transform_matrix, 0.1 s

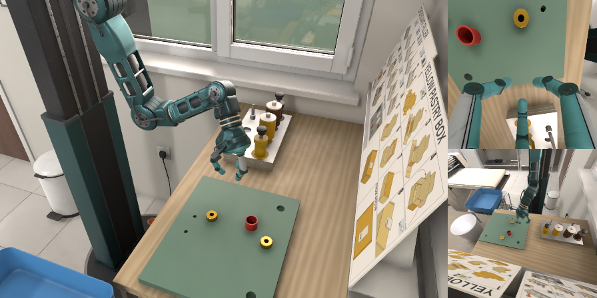R 466 1 114, -1 1 -100, -81 58 1, 44, tips 0 -30 152, 26 15 152, -26 15 153. Base. Camera 793 -720 810, -35 71 -61, 90 44 -1
matrix: -0.580 -0.814 -0.009 0.466 -0.814 0.580 0.011 0.001 -0.004 0.013 -1.000 0.114; gripper: 0.044; thumb: 0.000 -0.030 0.152; index: 0.026 0.015 0.152; middle: -0.026 0.015 0.153
base: 0.000 0.000 0.000

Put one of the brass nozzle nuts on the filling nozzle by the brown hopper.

matrix: -0.573 -0.819 -0.005 0.463 -0.819 0.573 0.003 -0.054 0.001 0.006 -1.000 0.108; thumb: 0.000 -0.031 0.152; index: 0.027 0.015 0.152; middle: -0.026 0.015 0.152
